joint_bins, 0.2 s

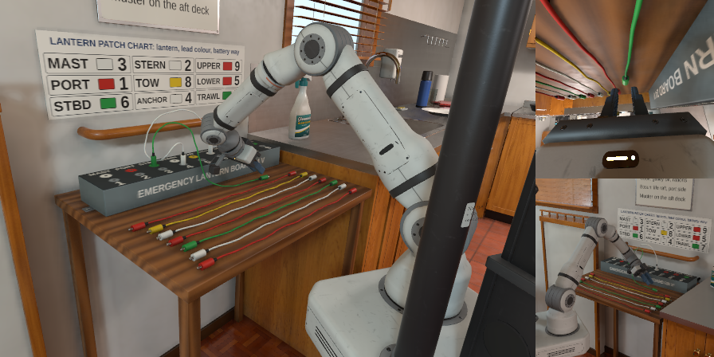R joints -32 38 93 -54 70 -53, 624 158 47, 33 -69 -64, 90 43 0, 23. Torso joints 382. Base. Camera -376 521 392, 87 -35 -33, -35 -93 6

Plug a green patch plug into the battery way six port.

134 131 130 122 122 131 53 128 128 128 128
